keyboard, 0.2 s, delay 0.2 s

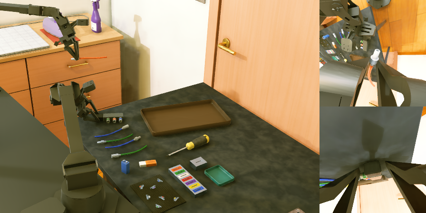R -247 935 1558, 72 69 11, -17 2 98, 51. L -337 709 1672, 43 87 -23, 0 25 97, 13. Camera 1751, 1 49 87, 100 -2 0

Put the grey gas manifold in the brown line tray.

R> d8 e1 x33 L> x10
